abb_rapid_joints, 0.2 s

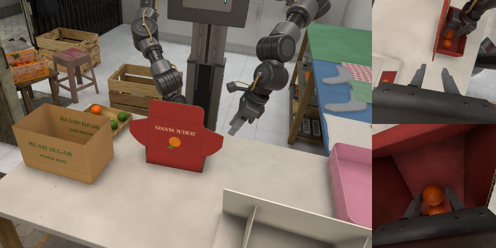R joints 62 -6 -95 37 -55 -14 37, 591 -1 798, 14 14 -98, -99 0 -14, 57. L joints 95 18 -129 59 -40 37 -125, 662 191 1000, -2 -37 -93, -100 0 2, 40. Torso joints 865. Base. Camera 1446 167 1533, -81 -14 -57, -21 98 6
T_ROB_R: MoveAbsJ [62.1,-5.9,-94.7,37.0,-54.7,-13.8,37.3], vmax, fine, tool0;
T_ROB_R: g_MoveTo 57.0;
T_ROB_L: MoveAbsJ [94.7,18.4,-128.7,59.4,-40.2,37.0,-125.0], vmax, fine, tool0;
T_ROB_L: g_MoveTo 39.7;
Set_torso [864.6];
Set_base [0.0,0.0,0.0];

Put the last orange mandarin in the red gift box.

T_ROB_R: MoveAbsJ [65.6,-3.8,-93.8,44.3,-60.9,-15.1,38.2], vmax, fine, tool0;
T_ROB_L: MoveAbsJ [94.7,18.5,-128.7,59.4,-40.3,36.9,-124.9], vmax, fine, tool0;
